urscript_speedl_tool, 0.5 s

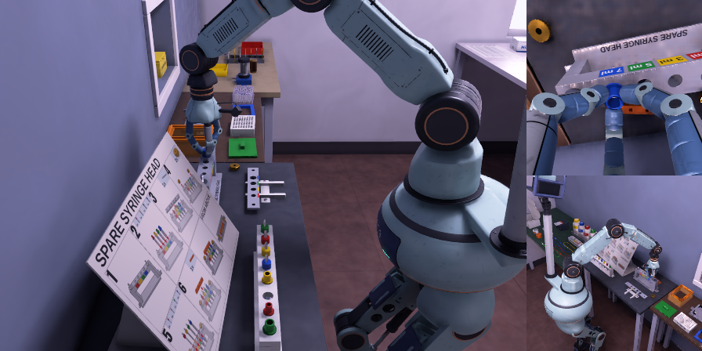R -150 536 1083, 2 100 0, -64 1 -77, 13, tips 0 -14 146, 13 7 146, -13 7 147. Base. Camera 1452, 1 49 87, 100 -1 0

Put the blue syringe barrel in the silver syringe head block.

speedl(in_tool([0.000, 0.000, 0.006, 0.00, 0.00, 0.00]), a=5)
rq_move(255)
set_thumb([0.000, -0.009, 0.003])
set_index([0.009, 0.006, 0.005])
set_middle([-0.010, 0.006, 0.006])
set_base([0.000, 0.000, 0.000])
